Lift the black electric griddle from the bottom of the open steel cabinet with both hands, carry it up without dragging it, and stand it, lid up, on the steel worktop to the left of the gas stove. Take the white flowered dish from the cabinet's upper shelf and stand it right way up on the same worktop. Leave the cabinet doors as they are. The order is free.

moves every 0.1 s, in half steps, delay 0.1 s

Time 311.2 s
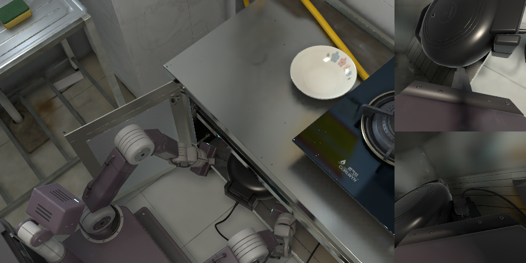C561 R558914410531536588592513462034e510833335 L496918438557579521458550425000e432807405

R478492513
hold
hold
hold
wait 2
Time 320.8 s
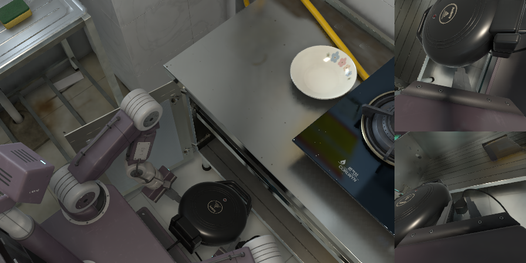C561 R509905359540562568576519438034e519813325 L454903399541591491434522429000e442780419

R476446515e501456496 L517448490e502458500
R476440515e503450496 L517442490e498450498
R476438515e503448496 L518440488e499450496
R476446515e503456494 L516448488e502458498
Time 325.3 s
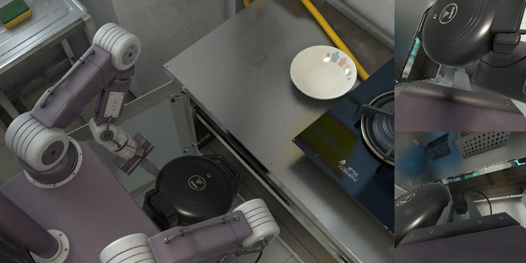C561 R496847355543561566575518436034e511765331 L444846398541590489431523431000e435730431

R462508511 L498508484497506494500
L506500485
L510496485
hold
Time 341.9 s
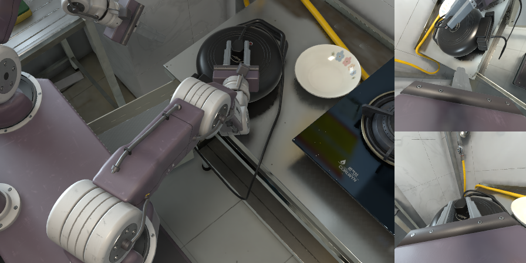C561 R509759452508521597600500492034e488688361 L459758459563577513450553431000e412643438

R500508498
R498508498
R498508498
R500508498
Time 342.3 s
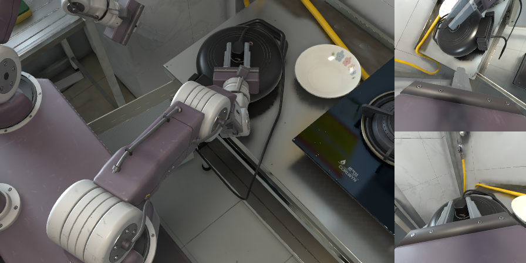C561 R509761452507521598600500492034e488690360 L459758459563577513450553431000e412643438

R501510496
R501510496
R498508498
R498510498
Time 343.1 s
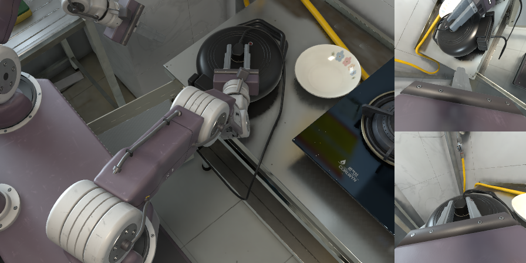C561 R509763452507521598600500492034e488693359 L459758459563577513450552431000e412643438

hold
hold
R498498498500500500535
hold
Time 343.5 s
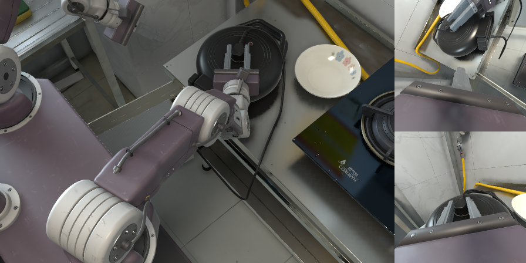C561 R509763452508521598600500492034e488693359 L459758459563577513450553431000e412643438

hold
hold
hold
hold
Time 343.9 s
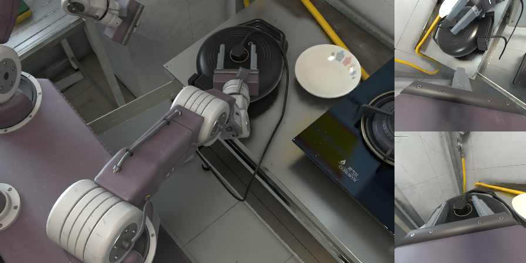C561 R509763452507521598600500492069e488693359 L459758459563577513450553431000e412643438

hold
hold
hold
hold
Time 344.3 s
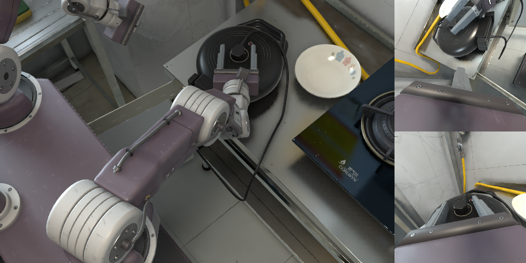C561 R509763452507521598600500492069e488693359 L459758459563577513450553431000e412643438

R501498494
hold
hold
hold
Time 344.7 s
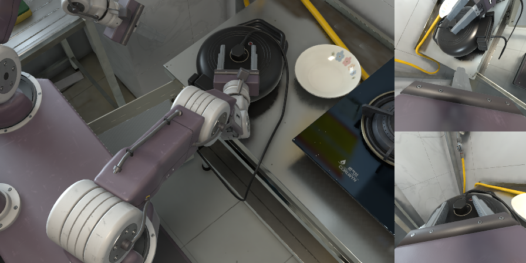C561 R509763452507521598600500492069e488693359 L459758459563577513450553431000e412643438

R499484490 L493492495
R497472477 L483488494500500500540
R497464465 L475482493500500500540
R494464453 L471478492500500500540
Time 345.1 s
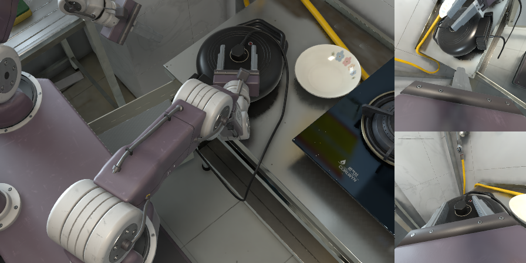C561 R509759448508521597600500492069e490685360 L456756458563577513450552431018e409641438

R495464435 L463474489500500500540
R494466421 L459474489500500500530
R494472427 L465476491
R493478443 L473480492
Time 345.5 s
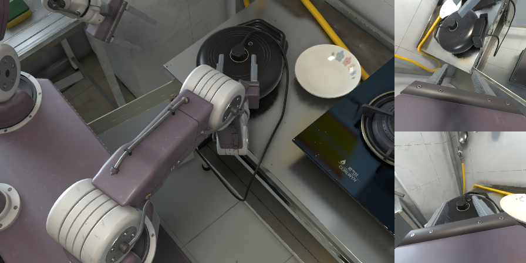C561 R508753435508521597600500492069e494677359 L449751457563577513450553431070e404637437

R497486463 L483486494
R499492480 L490492497
R499496492
hold
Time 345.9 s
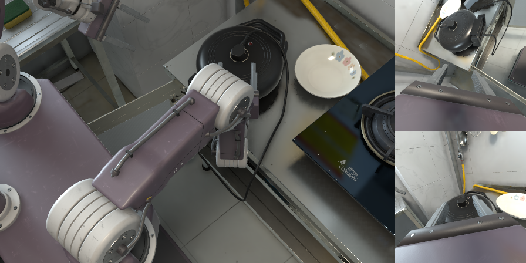C561 R507750428508521597600500492069e498673356 L445749456563577513450553431070e401634436

hold
hold
hold
hold
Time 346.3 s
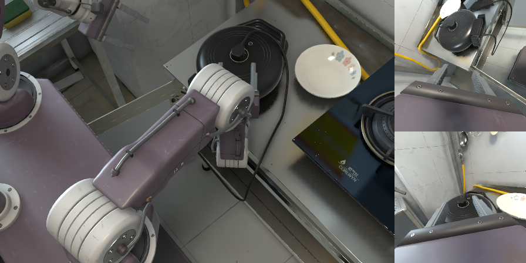C561 R507750428507521598600500492069e498673356 L445749456563577513450552431070e401634436

hold
hold
hold
hold
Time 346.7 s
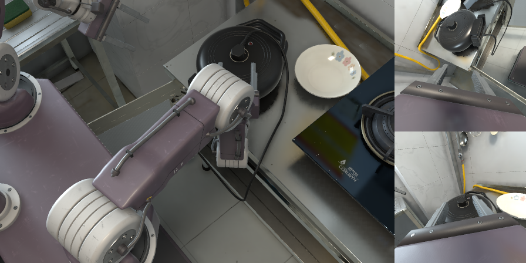C561 R507750428507521598600500492069e498673356 L445749456563577513450552431070e401634436

done
